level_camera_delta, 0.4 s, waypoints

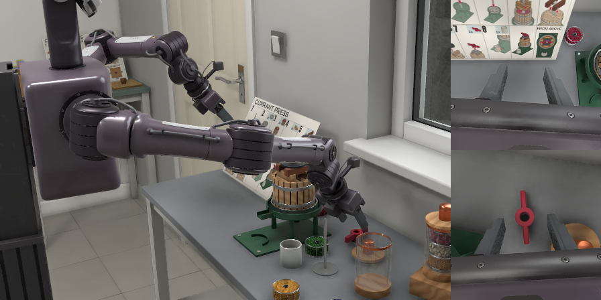R 296 705 1463, 43 83 36, 65 -1 -76, 58. L -14 503 1750, 58 79 22, 36 0 -93, 50. Base. Camera 769, -2 32 95, 100 5 0

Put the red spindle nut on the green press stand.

R511542514501500501500 L500500500 B500500500
